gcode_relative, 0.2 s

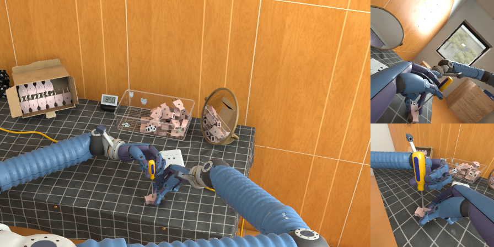R 676 -293 627, -31 56 -77, 88 47 -1, 15, tips 16 19 145, 15 62 142, 7 37 68, -9 36 58. L 676 -276 723, -81 -59 2, -59 81 -6, 11, tips 15 -27 144, 25 -54 143, 6 -52 142, -9 -36 58. Camera -521 -616 1936, 76 15 -64, 22 -97 3

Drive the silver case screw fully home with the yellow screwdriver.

T1 G91 G1 X0.0 Y0.0 Z0.0 A0.0 B0.0 C0.0 S0.0
T2 G91 G1 X-0.2 Y-0.3 Z4.0 A0.0 B0.1 C0.5 S0.2
T2 M100 (thumb) -1.6 0.3 -0.1
T2 M100 (index) -0.3 0.3 -1.0
